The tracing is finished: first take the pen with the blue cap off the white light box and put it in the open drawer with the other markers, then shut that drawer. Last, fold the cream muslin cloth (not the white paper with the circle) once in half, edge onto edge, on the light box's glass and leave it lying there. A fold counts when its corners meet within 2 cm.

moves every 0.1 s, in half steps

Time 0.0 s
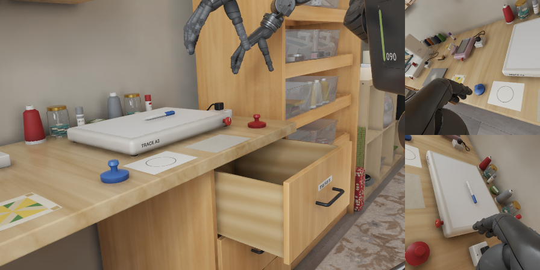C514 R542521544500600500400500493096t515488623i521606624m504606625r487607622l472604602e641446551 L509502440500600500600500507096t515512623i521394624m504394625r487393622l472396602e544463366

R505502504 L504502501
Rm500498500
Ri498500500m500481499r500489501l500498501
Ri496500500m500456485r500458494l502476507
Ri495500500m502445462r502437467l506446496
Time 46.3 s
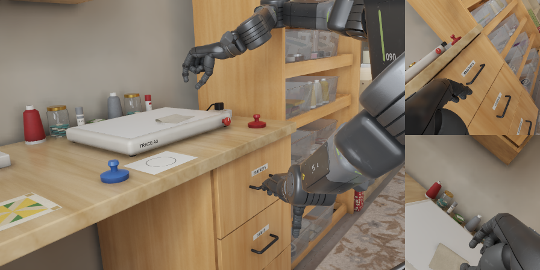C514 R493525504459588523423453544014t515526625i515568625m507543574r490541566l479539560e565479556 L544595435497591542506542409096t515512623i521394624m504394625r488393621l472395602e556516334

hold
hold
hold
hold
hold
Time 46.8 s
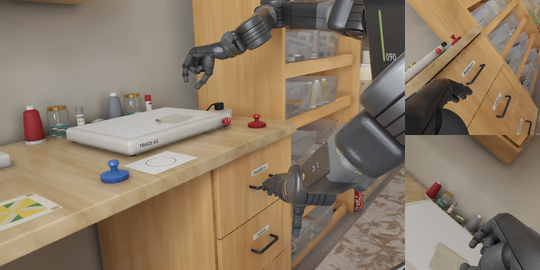C514 R493525504459588523423453544014t515526625i515568625m507543574r490541566l479539560e565479556 L545595435498591542506542409096t515512623i521394624m504394625r488393621l472395602e556516333

done
